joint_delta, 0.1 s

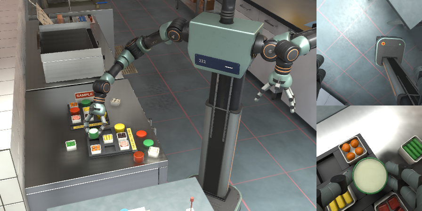R joints -17 58 89 70 -40 69, 474 -512 91, 55 12 -83, 22 -98 0, 44, tips 0 -30 145, 12 31 147, -12 31 146. L joints 13 121 139 -60 77 -48, 314 326 442, 0 0 -100, 0 -100 0, 126, tips 0 75 145, 12 -74 147, -12 -74 147. Torso joints 890. Base. Camera 1633 475 1226, -74 -39 -55, -47 88 2

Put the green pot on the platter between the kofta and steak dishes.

R511478483493496480485t500505499i500497499m500496499
